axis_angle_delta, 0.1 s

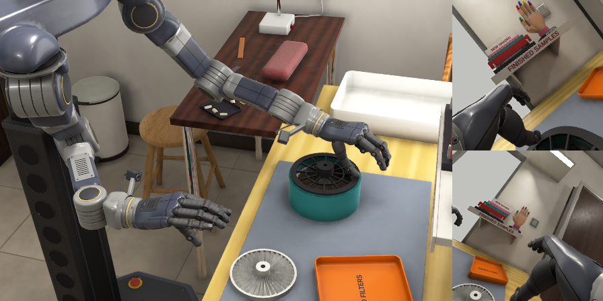R 428 -236 180, 81 14 -57, 58 -5 81, 96, tips 15 -12 123, 21 106 124, 4 106 125, -13 107 122, -28 104 102. L 670 110 130, 60 -12 -79, -78 15 -61, 63, tips 15 -9 125, 24 -87 125, 6 -87 125, -10 -41 66, -21 -39 59. Base. Camera 818 -1031 972, -33 75 -57, 93 36 -6

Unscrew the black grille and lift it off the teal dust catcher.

right position: 0.0 0.0 0.0; rotation: -0.95 0.31 0.06 0.1
left position: 0.1 0.0 0.3; rotation: 0.31 0.89 -0.32 1.5; gripper: 6.9; thumb: -0.2 0.7 -0.1; index: 0.0 0.0 0.0; middle: 0.0 0.0 0.0; little: 0.0 0.0 0.0
base: 0.0 0.0 0.0
